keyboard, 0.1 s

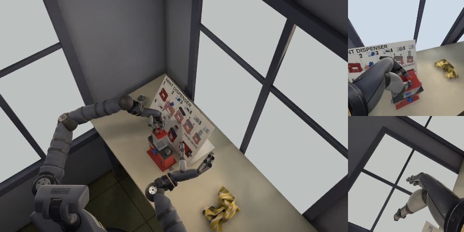R 85 1133 568, 31 -23 92, 95 0 -32, 96, tips 15 -12 123, 21 106 124, 4 106 125, -13 107 122, -28 104 102. L -74 1401 816, 30 79 -54, -83 -7 -55, 4, tips 16 -33 124, 16 -59 125, 7 -45 63, -10 -43 56, -22 -42 50. Base. Camera 1686, 0 84 54, 100 0 0

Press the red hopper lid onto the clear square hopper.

L> f1 s1 i1 x4
